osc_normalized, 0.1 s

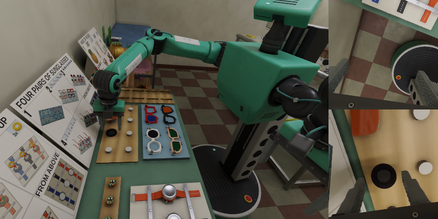R 706 -12 35, 0 -1 -100, -98 21 0, 59. L 367 447 223, 0 0 -100, 0 -100 0, 110. Base. Camera 710 564 524, -31 -77 -57, -95 30 11

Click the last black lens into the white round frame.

[0.006, 0.001, 0.002, 0.000, 0.000, 0.000, -0.07, 0.000, 0.000, 0.000, 0.000, 0.000, 0.000, -1.00, 0.000, 0.000, 0.000]
